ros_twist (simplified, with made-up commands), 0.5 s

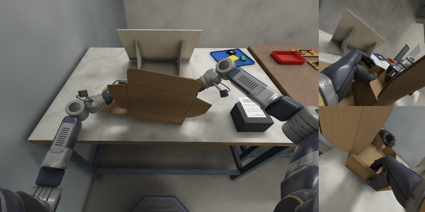R 542 -105 827, -2 23 -97, -6 97 23, 20, tips 16 30 123, 24 66 125, 6 64 124, -10 43 58, -22 41 53. L 546 103 905, 1 -98 -21, -97 4 -25, 21, tips 15 -29 125, 24 -64 125, 6 -65 126, -10 -40 66, -22 -39 59. Base. Head 0 50. Camera 110 0 1326, 64 0 -77, 0 -100 0

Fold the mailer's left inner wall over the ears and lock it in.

right_twist: {linear: {x: 0.000, y: 0.004, z: -0.004}, angular: {x: -0.44, y: -0.04, z: 0.00}}
right_gripper: {position: 0.024}
right_thumb: {thumb_x: -0.002, thumb_y: -0.054, thumb_z: 0.019}
right_index: {index_x: 0.003, index_y: 0.030, index_z: 0.008}
right_middle: {middle_x: 0.000, middle_y: 0.015, middle_z: 0.004}
right_ring: {ring_x: 0.000, ring_y: 0.000, ring_z: 0.000}
right_little: {little_x: 0.000, little_y: 0.000, little_z: 0.000}
left_twist: {linear: {x: -0.002, y: 0.004, z: -0.001}, angular: {x: 0.00, y: 0.01, z: 0.00}}
left_gripper: {position: 0.060}
left_thumb: {thumb_x: 0.000, thumb_y: 0.039, thumb_z: 0.000}
left_index: {index_x: 0.000, index_y: -0.041, index_z: 0.000}
left_middle: {middle_x: 0.000, middle_y: -0.039, middle_z: 0.000}
left_ring: {ring_x: 0.000, ring_y: 0.000, ring_z: 0.000}
left_little: {little_x: 0.000, little_y: 0.000, little_z: 0.000}
cmd_vel: {linear: {x: 0.000, y: 0.000}, angular: {z: 0.000}}
head: {pan: 0.00, tilt: 0.00}
